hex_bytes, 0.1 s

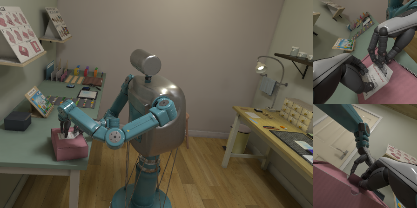R -349 678 1227, -71 58 -41, -57 -81 -14, 0, tips 15 40 125, 21 49 125, 5 52 125. L -404 685 1198, -1 100 0, 48 0 -88, 33, tips 15 -22 124, 21 -70 125, 4 -71 125. Base. Camera 1570, 5 34 94, 99 -16 0

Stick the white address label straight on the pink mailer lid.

7FB808800800800800FFF8007E68088038128068008008007FA807801800800800A63800800800800800800800800800800800800
